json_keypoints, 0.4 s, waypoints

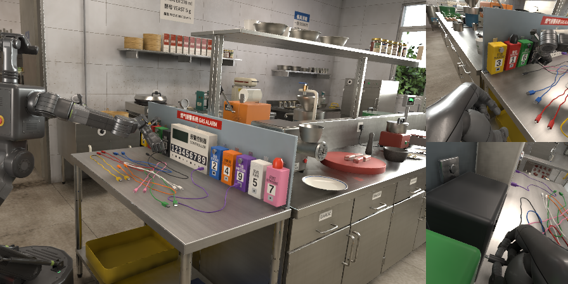R 549 -513 34, 31 -21 -93, -56 -83 0, 0, tips 16 35 106, 19 56 107, 6 45 63, -10 43 56, -22 42 51. L 574 -17 134, -47 -47 -74, -71 70 0, 13, tips 15 -27 124, 15 -66 125, 6 -44 74, -10 -41 66, -21 -39 59. Base. Camera -1091 -1431 526, 92 34 -21, 36 -93 6
{"right": {"points": [512.0, -487.5, 145.4, 554.7, -504.3, 34.0, 543.5, -521.1, 34.1], "thumb": [16.3, 35.4, 105.6], "index": [18.8, 56.4, 107.3], "middle": [6.4, 44.7, 62.7], "ring": [-9.8, 43.0, 55.8], "little": [-22.2, 41.9, 51.0]}, "left": {"points": [631.1, 39.4, 223.6, 562.7, -5.8, 134.4, 586.1, -29.0, 134.4], "thumb": [15.2, -26.9, 124.4], "index": [15.3, -66.3, 125.5], "middle": [6.5, -43.5, 73.8], "ring": [-9.7, -40.7, 65.9], "little": [-21.5, -39.0, 59.3]}, "base": [0.0, 0.0, 0.000]}

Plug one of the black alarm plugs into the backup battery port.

{"right": {"points": [518.7, -489.9, 145.9, 561.3, -508.1, 34.7, 549.7, -524.4, 34.7], "thumb": [22.4, 60.3, 89.5], "index": [24.2, 33.7, 90.3], "middle": [6.4, 45.2, 62.1], "ring": [-10.3, 42.4, 55.9], "little": [-21.6, 42.0, 50.7]}, "left": {"points": [630.9, 39.3, 223.7, 562.4, -5.7, 134.5, 586.1, -29.1, 134.4], "thumb": [15.4, -26.7, 123.9], "index": [15.3, -66.8, 125.2], "middle": [6.4, -43.5, 73.9], "ring": [-9.7, -40.7, 66.0], "little": [-21.5, -39.0, 59.6]}, "base": [-0.1, -0.2, 0.000]}
